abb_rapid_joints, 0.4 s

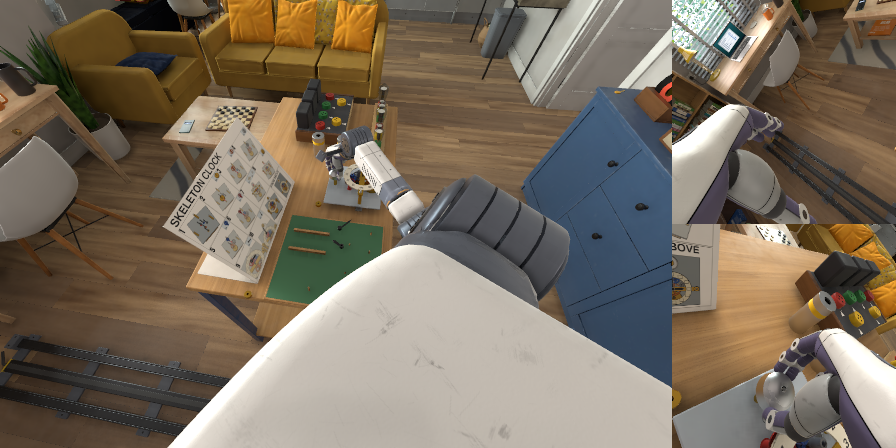R joints 9 33 20 76 27 -60 0, 519 -588 88, -1 0 -100, 91 -42 -1, 38, tips 16 19 124, 24 73 125, 6 73 125, -10 41 58, -22 41 52. L joints 95 43 -68 113 68 -98 64, 539 151 493, 0 0 -100, -100 0 0, 96, tips 15 12 123, 21 -106 124, 4 -106 125, -13 -107 122, -28 -104 102. Torso joints 836. Base. Head -52 55. Camera 95 -57 737, 36 -45 -82, -78 -62 0
T_ROB_R: MoveAbsJ [8.8,33.4,20.0,76.1,27.1,-60.4,0.2], vmax, fine, tool0;
T_ROB_R: g_MoveTo 38.5;
T_ROB_R: Set_thumb [15.5,19.2,124.4];
T_ROB_R: Set_index [24.1,72.5,125.1];
T_ROB_R: Set_middle [6.3,72.9,125.4];
T_ROB_R: Set_ring [-10.3,41.3,57.6];
T_ROB_R: Set_little [-21.7,41.3,52.1];
T_ROB_L: MoveAbsJ [94.7,42.9,-68.0,112.7,68.2,-97.5,63.8], vmax, fine, tool0;
T_ROB_L: g_MoveTo 96.0;
T_ROB_L: Set_thumb [15.1,12.0,123.1];
T_ROB_L: Set_index [21.1,-105.6,124.2];
T_ROB_L: Set_middle [4.0,-106.2,125.3];
T_ROB_L: Set_ring [-12.5,-106.9,121.5];
T_ROB_L: Set_little [-28.1,-104.4,102.2];
Set_torso [836.2];
Set_base [0.0,0.0,0.0];
Set_head [-51.6,54.9];

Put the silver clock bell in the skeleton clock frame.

T_ROB_R: MoveAbsJ [8.8,32.9,19.8,74.8,27.0,-58.9,-0.2], vmax, fine, tool0;
T_ROB_R: g_MoveTo 23.5;
T_ROB_R: Set_thumb [15.2,26.6,123.5];
T_ROB_R: Set_index [23.7,68.8,124.5];
T_ROB_R: Set_middle [6.2,69.0,124.5];
T_ROB_R: Set_ring [-10.5,41.5,57.5];
T_ROB_R: Set_little [-21.1,40.4,52.8];
